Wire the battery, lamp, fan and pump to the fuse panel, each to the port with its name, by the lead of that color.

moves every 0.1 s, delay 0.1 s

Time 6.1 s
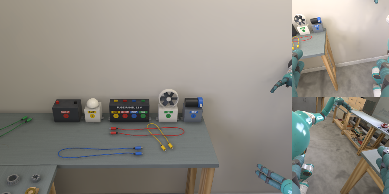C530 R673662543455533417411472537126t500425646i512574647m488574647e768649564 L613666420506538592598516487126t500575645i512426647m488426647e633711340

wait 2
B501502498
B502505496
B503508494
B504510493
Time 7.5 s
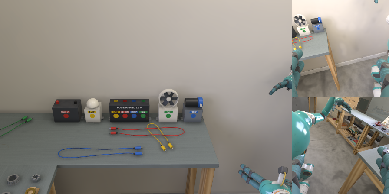C530 R668662536448533421415472545126t500425646i512574647m488574647e764649549 L597666419514538592596516478126t500575645i512426647m488426647e611711337

B513529478
B514530476
B515531475
B515533475
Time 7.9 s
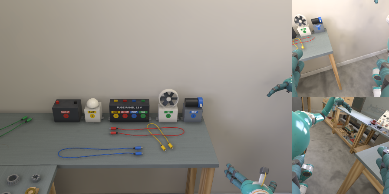C530 R663662530443533425418472550126t500425646i512574647m488574647e761649537 L584667418521538590595516472126t500575645i512426647m488426647e594711336

B515534474
B516536472
B517536472
B517537471
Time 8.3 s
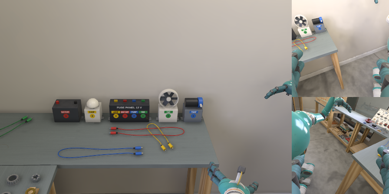C530 R657662524437533430423472557126t500425646i512574647m488574647e755649523 L570666419528538588592516464126t500575645i512426647m488426647e573711336

B518538471
B518539470
B518539470
B518539469
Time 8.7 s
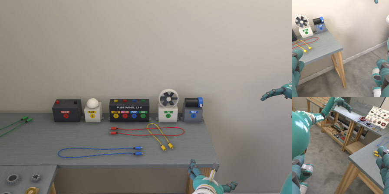C530 R649662517430533437429472564126t500425646i512574647m488574647e745649504 L551667421537538585588516455126t500575645i512426647m488426647e543711339

B519539469
B518539469
B518540469
B518540469
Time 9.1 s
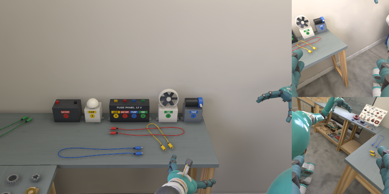C530 R642662512425533443434472570126t500425646i512574647m488574647e738649493 L537666425544538582584516448126t500575645i512426647m488426647e525711343

B518539470
B518538470
B518537471
B517537471
